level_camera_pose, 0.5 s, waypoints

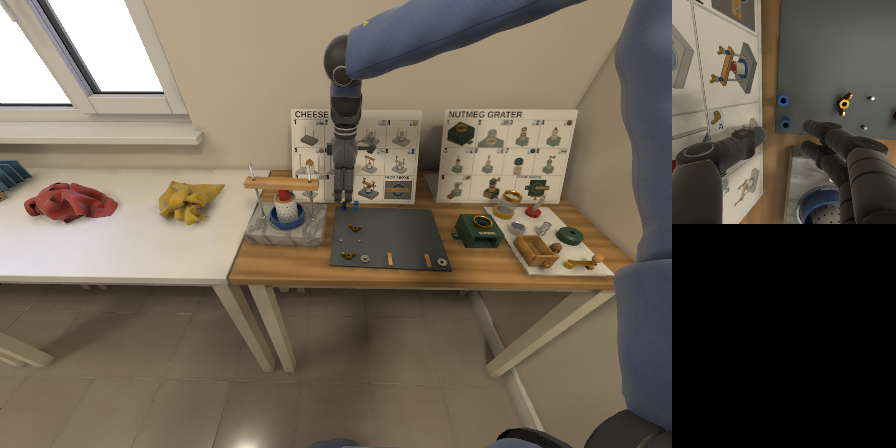R 23 445 639, 0 100 0, -6 0 -100, 45, tips 0 -35 177, 15 33 178, -15 33 178. Base. Head -6 42. Camera 1349, 0 68 74, 100 0 0
R506611410500600500494500400045t500500500i500500500m500500500 B500500500 E500500

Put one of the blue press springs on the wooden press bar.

R506616410500600500494500400031t500508500i500493500m500492499
